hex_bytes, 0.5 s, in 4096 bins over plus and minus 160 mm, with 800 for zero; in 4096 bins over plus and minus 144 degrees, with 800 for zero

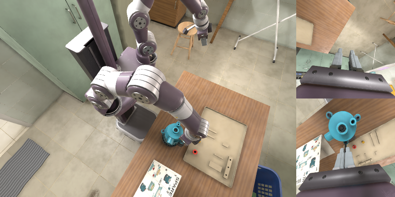R 174 723 125, 0 100 0, 76 0 65, 5. L 327 583 676, 43 90 9, 14 -16 98, 24. Base. Camera 1004, -3 89 45, 100 3 0

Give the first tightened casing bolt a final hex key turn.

80580F893800800800FFF7FF801801800800800BF6800800800
